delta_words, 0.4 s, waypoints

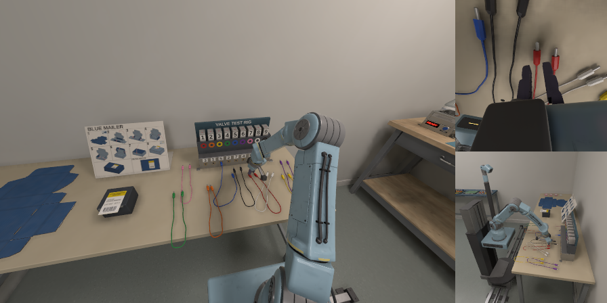R 130 622 614, -15 97 20, 80 0 60, 18. Base. Camera 671, 0 61 79, 100 0 0

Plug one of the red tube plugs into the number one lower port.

R left 4 down 14 away 4 cw 11 B500500500
